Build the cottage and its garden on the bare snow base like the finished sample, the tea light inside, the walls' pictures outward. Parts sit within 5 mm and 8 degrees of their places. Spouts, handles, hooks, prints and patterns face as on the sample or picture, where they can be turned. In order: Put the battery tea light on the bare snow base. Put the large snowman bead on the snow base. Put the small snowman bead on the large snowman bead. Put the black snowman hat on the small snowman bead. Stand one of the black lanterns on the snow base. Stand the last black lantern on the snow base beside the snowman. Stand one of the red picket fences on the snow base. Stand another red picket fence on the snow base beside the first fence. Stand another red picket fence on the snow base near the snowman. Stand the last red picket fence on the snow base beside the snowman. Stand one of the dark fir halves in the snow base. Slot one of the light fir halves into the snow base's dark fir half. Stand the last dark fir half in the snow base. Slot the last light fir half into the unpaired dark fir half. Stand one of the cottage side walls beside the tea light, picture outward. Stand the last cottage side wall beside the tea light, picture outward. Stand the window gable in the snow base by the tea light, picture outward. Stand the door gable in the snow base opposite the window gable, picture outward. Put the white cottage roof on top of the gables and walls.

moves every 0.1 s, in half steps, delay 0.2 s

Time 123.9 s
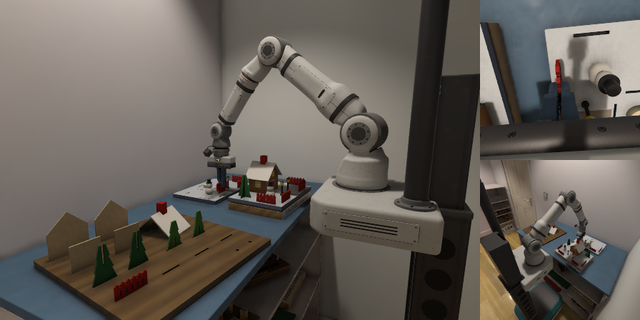C510 R482585560501600499413502549003e530455524

hold
hold
R500506500
R500512500
R498512500
R498508500
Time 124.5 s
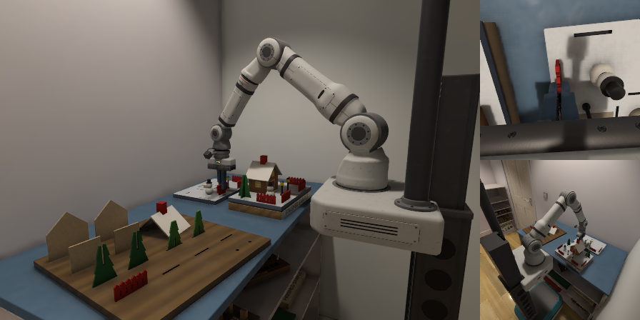C510 R482586560501600499413501549003e529456524

R500508500
R502510500
R500512500
R500516500
R500516500
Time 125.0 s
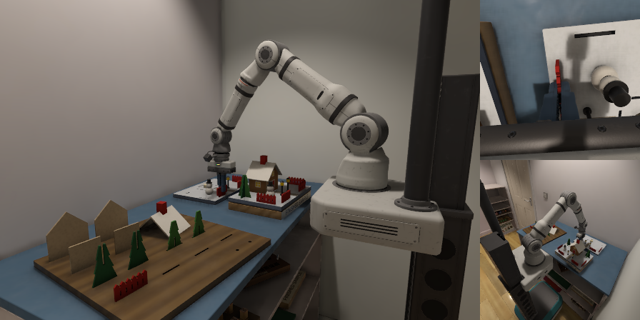C510 R482589560501600499413501549003e528458525

R500516500
hold
hold
R500510500500500500517
hold
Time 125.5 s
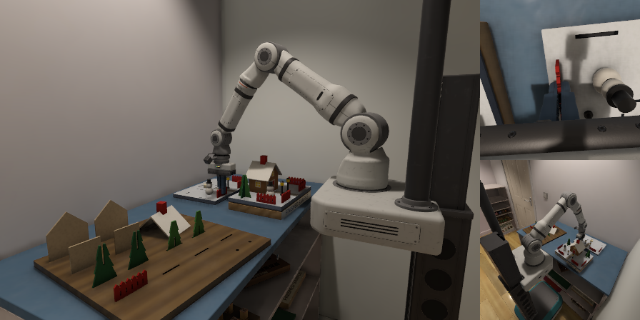C510 R482590560501600499413501549003e527459526

hold
hold
hold
hold
hold
hold
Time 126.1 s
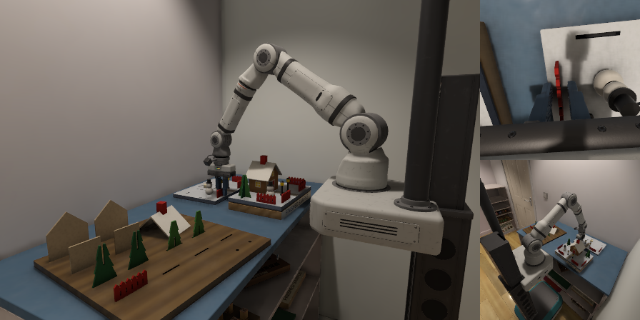C510 R482592560501600499413501549020e527459526

R500486500
R500470498
R500446490
R497432475
R488436442
